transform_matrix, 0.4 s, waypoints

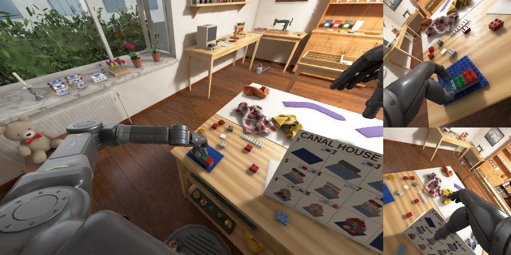R 469 -182 434, 0 0 -100, 99 17 0, 96, tips 15 -12 123, 21 106 124, 4 106 125, -13 107 122, -28 104 102. L 442 165 56, 0 0 -100, -95 30 0, 31, tips 15 -23 124, 24 -69 125, 7 -69 125, -11 -43 56, -22 -42 51. Base. Head 25 42. Camera 93 35 593, 64 31 -70, 42 -91 -2
right matrix: -0.172 0.985 -0.004 0.469 0.985 0.172 -0.002 -0.182 -0.001 -0.004 -1.000 0.434; gripper: 0.096; thumb: 0.015 -0.012 0.123; index: 0.021 0.106 0.124; middle: 0.004 0.106 0.125; ring: -0.013 0.107 0.122; little: -0.028 0.104 0.102
left matrix: -0.302 -0.953 0.000 0.442 -0.953 0.302 -0.005 0.165 0.004 -0.001 -1.000 0.056; gripper: 0.031; thumb: 0.015 -0.023 0.124; index: 0.024 -0.069 0.125; middle: 0.007 -0.069 0.125; ring: -0.011 -0.043 0.056; little: -0.022 -0.042 0.051
base: 0.000 0.000 0.000
head: 0.431 0.733

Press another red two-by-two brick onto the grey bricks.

right matrix: -0.172 0.985 -0.004 0.469 0.985 0.172 -0.002 -0.182 -0.002 -0.004 -1.000 0.434
left matrix: -0.311 -0.950 0.001 0.475 -0.950 0.311 -0.005 0.117 0.004 -0.002 -1.000 0.089; gripper: 0.055; thumb: 0.014 -0.011 0.124; index: 0.024 -0.082 0.125; middle: 0.007 -0.081 0.125; ring: -0.010 -0.041 0.064; little: -0.021 -0.040 0.057
